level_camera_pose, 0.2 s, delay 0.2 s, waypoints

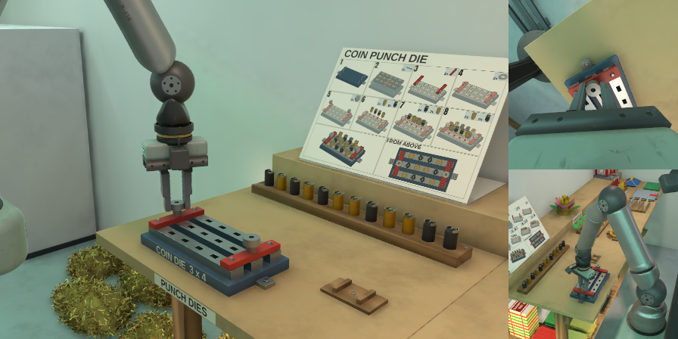R -140 334 867, 0 100 0, 94 0 35, 25. Base. Camera 405, 0 29 96, 100 -1 0
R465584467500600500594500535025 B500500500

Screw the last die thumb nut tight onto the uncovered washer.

R465584467500600500599500485000
